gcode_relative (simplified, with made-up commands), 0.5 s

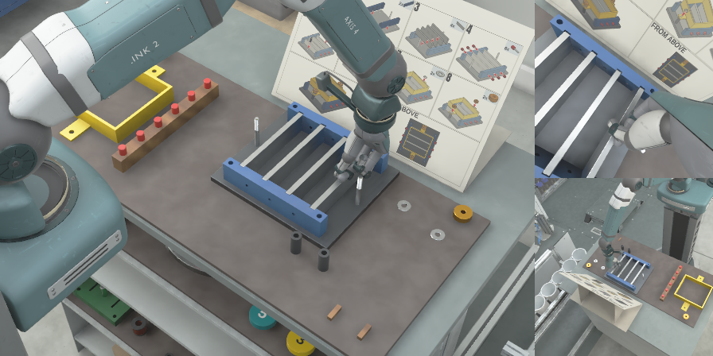R 543 -151 60, -60 9 -79, 78 -11 -61, 0, tips 38 55 115, 20 36 111, 6 40 64. Base. Camera -243 -622 1079, 52 42 -74, 63 -78 0

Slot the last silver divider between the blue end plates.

G91 G1 X0.8 Y1.0 Z3.2
M100 (thumb) -1.4 -8.4 4.5
